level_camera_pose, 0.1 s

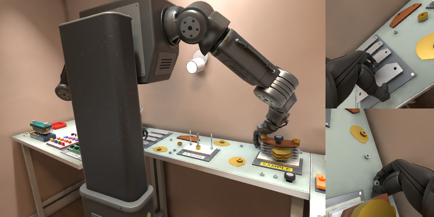R 442 411 898, 0 100 0, -15 0 99, 10, tips 13 27 104, 20 50 106, 5 50 105, -9 34 56, -18 33 50. L -151 405 1073, 6 100 -5, -62 0 -79, 32, tips 13 -9 93, 12 -70 94, 5 -37 62, -9 -34 55, -18 -33 50. Base. Camera 425, -2 20 98, 100 8 0
R610603475500600500485500599010t500500500i500500500m500500500r500500500l500500500 L462601518506600495438500421032t500500500i500500500m500500500r500500500l500500500 B500500500

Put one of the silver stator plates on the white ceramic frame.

R610603475500600500485500599008t500501500i500499500m499500500 L462604518506600495438500421031t500498499i500502499r500499499l501500499
